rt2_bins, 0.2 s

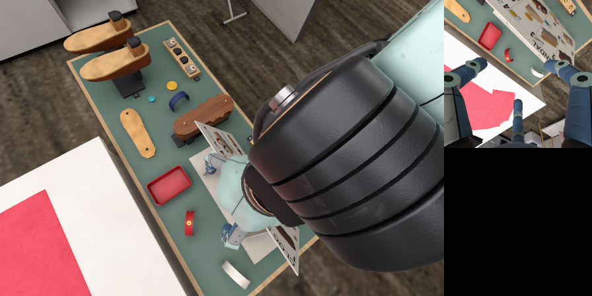R 528 -89 400, 1 -9 -100, 8 99 -9, 95, tips 0 -60 147, 46 27 147, -46 27 147. Base. Camera 594 -98 746, -31 -17 -94, -65 75 7

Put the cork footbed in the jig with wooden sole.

0 130 92 106 122 129 125 101 128 132 128 128 128 128 128 128 128 128 128 128
